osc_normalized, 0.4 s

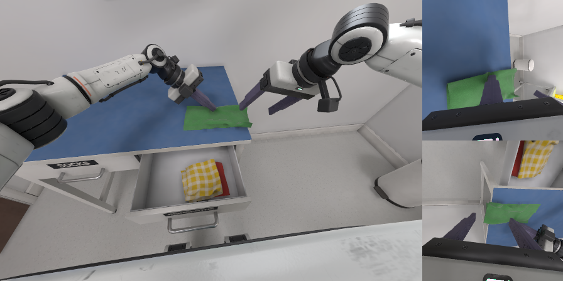R 493 -203 851, 44 23 -87, 1 96 26, 98. L 605 -70 778, 3 -67 -74, 3 -74 67, 0. Base. Head -7 52. Camera 145 -9 1148, 62 -7 -78, -12 -99 0

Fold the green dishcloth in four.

[0.004, 0.002, -0.004, 0.000, 0.000, 0.000, -0.43, 0.000, 0.000, 0.000, 0.000, 0.000, 0.000, 1.00, 0.000, 0.000, 0.000, 0.000, 0.000]
